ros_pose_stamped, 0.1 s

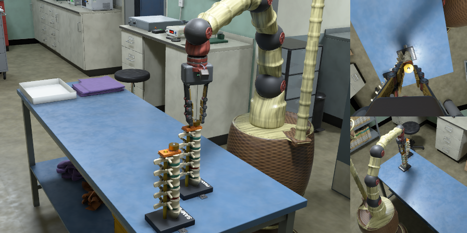R 507 403 267, -2 0 -100, -100 0 2, 28. Base. Camera 922 1626 749, -25 -90 -35, -96 26 2
pose: {position: {x: 0.5075, y: 0.4025, z: 0.2670}, orientation: {x: 0.707, y: -0.707, z: -0.005, w: 0.007}}
gripper: {position: 0.0282}
base: {forward: 0.0000, left: 0.0000, turn_left: 0.000}

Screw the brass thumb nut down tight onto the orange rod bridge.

pose: {position: {x: 0.5084, y: 0.4010, z: 0.2674}, orientation: {x: 0.662, y: -0.749, z: -0.001, w: 0.006}}
gripper: {position: 0.0161}
